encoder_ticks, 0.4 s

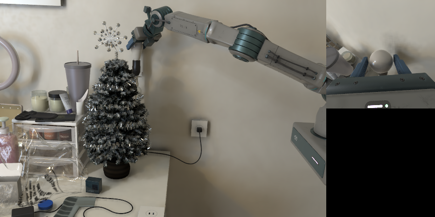R joints -12 67 -82 51 -127 -46 17, 815 -292 499, 51 -63 -58, -78 -63 0, 65. Torso joints 598. Camera 623 1154 668, 4 -96 -29, -100 -6 4
1912,2807,1111,2623,607,1525,2242,65,598

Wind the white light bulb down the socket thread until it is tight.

2004,2624,1435,2758,794,1648,1611,65,598
